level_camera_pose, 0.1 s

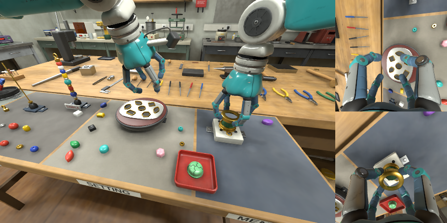R 176 217 284, -1 100 -1, 1 -1 -100, 44, tips 0 -29 121, 29 0 121, 0 29 122, -29 0 122. L -50 141 339, 22 91 36, 59 17 -79, 56, tips 0 35 123, 35 0 123, 0 -35 123, -35 0 123. Base. Head 26 35. Camera 281, 0 58 81, 100 0 0
R544554321499600499501499400044t500500500i500500500m500500500r500500500 L487535335522591536559517421056t500500500i500500500m500500500r500500500 B500500500 E500500

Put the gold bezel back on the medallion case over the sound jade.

R544557321499600499501499400029t500531483i459496472m502462475r538495476
